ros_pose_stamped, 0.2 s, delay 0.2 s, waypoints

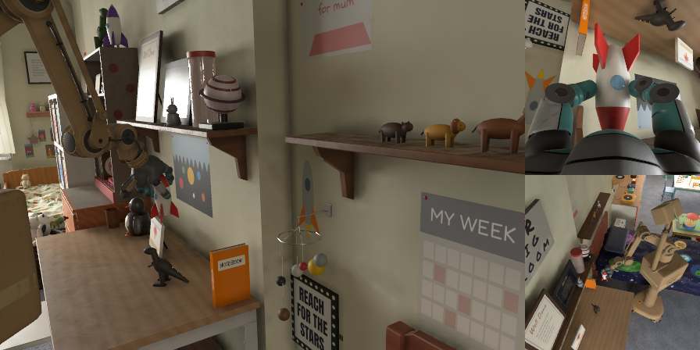R 238 602 1132, 20 58 -79, -69 65 31, 47, tips 0 -34 119, 30 17 119, -29 16 119. Camera 838 -496 1391, -25 95 -18, 97 24 -4
pose: {position: {x: 0.2376, y: 0.6024, z: 1.1319}, orientation: {x: -0.332, y: 0.885, z: 0.252, w: 0.207}}
gripper: {position: 0.0468}
thumb: {thumb_x: 0.0000, thumb_y: -0.0336, thumb_z: 0.1191}
index: {index_x: 0.0301, index_y: 0.0174, index_z: 0.1188}
middle: {middle_x: -0.0285, middle_y: 0.0165, middle_z: 0.1186}

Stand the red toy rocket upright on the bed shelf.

pose: {position: {x: 0.2628, y: 0.5776, z: 1.1566}, orientation: {x: -0.339, y: 0.883, z: 0.253, w: 0.203}}
gripper: {position: 0.0321}
thumb: {thumb_x: 0.0000, thumb_y: -0.0264, thumb_z: 0.1164}
index: {index_x: 0.0210, index_y: 0.0093, index_z: 0.1132}
middle: {middle_x: -0.0204, middle_y: 0.0114, middle_z: 0.1156}
